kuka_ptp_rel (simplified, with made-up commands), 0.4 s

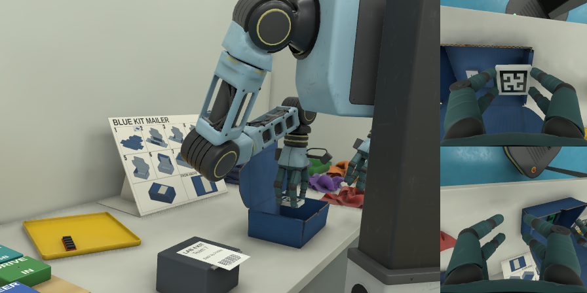R joints 40 62 -60 101 89 -66 -103, 429 -223 123, -3 43 -90, -66 67 34, 30, tips 19 -23 131, 19 23 131, -19 23 131, -19 -23 131. L joints 18 17 -55 116 26 -111 20, 309 37 111, -1 1 -100, -73 69 1, 50, tips 19 33 131, 19 -34 131, -19 -33 131, -19 33 131. Torso joints 791. Base. Camera -676 522 392, 95 -28 -15, -27 -96 6

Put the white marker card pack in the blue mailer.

R: PTP_REL {A1 0.00, A2 0.03, A3 -0.01, A4 0.10, A5 -0.04, A6 0.01, A7 0.09}
R: GRIP(30.3)
L: PTP_REL {A1 9.09, A2 -13.41, A3 -1.48, A4 -22.46, A5 -0.77, A6 5.75, A7 -3.46}
L: GRIP(35.4)
